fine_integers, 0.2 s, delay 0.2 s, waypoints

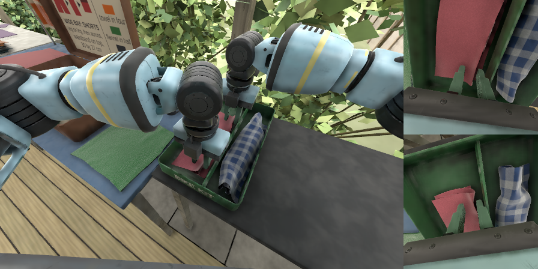R 595 -78 881, 1 0 -100, -44 -90 0, 24. L 424 16 881, 0 0 -100, -45 -89 0, 24. Base. Head 3 49. Camera 219 4 1220, 66 3 -75, 5 -100 0
59522,-7825,88140,30585,-7128,116,2399,42377,1594,88128,-30541,7291,38,2394,0,0,0,492,8497

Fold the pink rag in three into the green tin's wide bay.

58523,-7874,94140,30577,-7121,127,2399,42328,2592,94128,-30532,7289,35,2394,10,35,5,476,8494
